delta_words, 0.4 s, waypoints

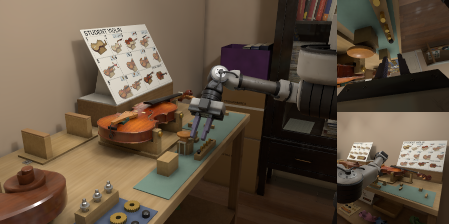R 96 391 903, -34 72 -60, 88 1 -48, 26. Base. Camera 464, 0 33 95, 100 0 0

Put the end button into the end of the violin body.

R right 4 down 43 tipnear 1 B500500500
